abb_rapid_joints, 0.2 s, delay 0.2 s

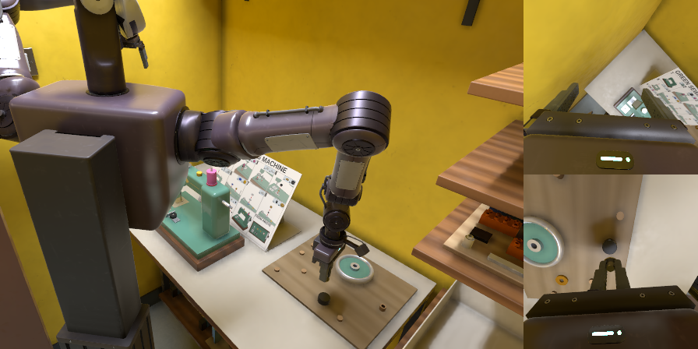R joints 46 122 -100 120 -37 -3 -155, 139 -514 111, 0 0 -100, -86 51 0, 13. L joints 147 27 -129 79 -74 34 137, 602 213 553, 39 -1 -92, -1 -100 0, 110. Torso joints 807. Base. Camera -601 -372 822, 87 7 -48, 11 -99 6
T_ROB_R: MoveAbsJ [46.0,122.0,-100.3,120.5,-36.9,-2.8,-154.6], vmax, fine, tool0;
T_ROB_R: g_MoveTo 13.0;
T_ROB_L: MoveAbsJ [147.0,26.7,-129.1,79.0,-73.9,33.9,136.6], vmax, fine, tool0;
T_ROB_L: g_MoveTo 110.0;
Set_torso [807.2];
Set_base [0.0,0.0,0.0];

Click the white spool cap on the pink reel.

T_ROB_R: MoveAbsJ [46.1,113.5,-87.2,128.6,-49.5,-9.4,-152.6], vmax, fine, tool0;
T_ROB_R: g_MoveTo 0.2;
T_ROB_L: MoveAbsJ [147.0,26.7,-129.1,79.0,-74.0,33.9,136.5], vmax, fine, tool0;
Set_base [-0.2,0.0,0.0];
